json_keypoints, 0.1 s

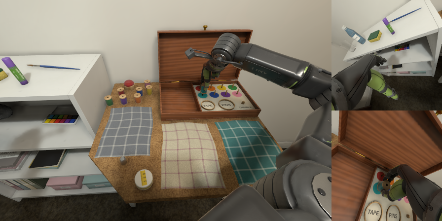R 460 -469 78, 1 0 -100, 79 -62 0, 23, tips 14 27 124, 23 65 125, 6 65 125, -10 43 56, -22 41 51. L 499 250 185, 0 0 -100, -100 0 0, 96, tips 15 12 123, 21 -106 124, 4 -106 125, -13 -107 122, -28 -104 102. Base. Head -31 43. Camera 92 -44 428, 62 -38 -68, -52 -85 0
{"right": {"points": [458.9, -469.0, 198.1, 442.7, -455.5, 78.0, 476.8, -482.3, 78.2], "thumb": [13.9, 26.8, 124.4], "index": [23.4, 65.1, 124.9], "middle": [5.8, 65.3, 125.5], "ring": [-9.9, 42.8, 55.7], "little": [-21.7, 41.4, 50.8]}, "left": {"points": [499.2, 249.9, 305.5, 441.0, 249.9, 185.6, 557.0, 249.9, 185.3], "thumb": [15.1, 12.0, 123.1], "index": [21.1, -105.6, 124.2], "middle": [4.0, -106.2, 125.3], "ring": [-12.5, -106.9, 121.5], "little": [-28.1, -104.4, 102.2]}, "base": [0.0, 0.0, 0.000], "head": [-0.547, 0.752]}

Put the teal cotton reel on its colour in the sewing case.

{"right": {"points": [458.8, -469.1, 192.6, 448.4, -460.1, 72.5, 471.0, -477.8, 72.7], "thumb": [14.8, 40.8, 120.4], "index": [22.4, 59.1, 123.9], "middle": [5.7, 58.4, 122.5], "ring": [-10.1, 42.6, 55.7], "little": [-21.3, 41.5, 50.8]}, "left": {"points": [499.4, 250.2, 305.4, 441.1, 250.0, 185.5, 557.1, 250.0, 185.2]}, "base": [-0.1, -0.2, 0.000]}
